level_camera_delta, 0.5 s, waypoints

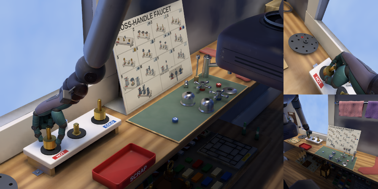R -242 648 967, -3 100 -9, -98 -1 22, 22, tips 16 21 124, 14 72 126, 6 44 69, -10 42 62, -22 40 55. Base. Camera 734, 1 47 88, 100 -1 0

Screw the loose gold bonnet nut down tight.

R500500500500500500486t479510500i520490499m500500500r500500500l500500500 B500500500
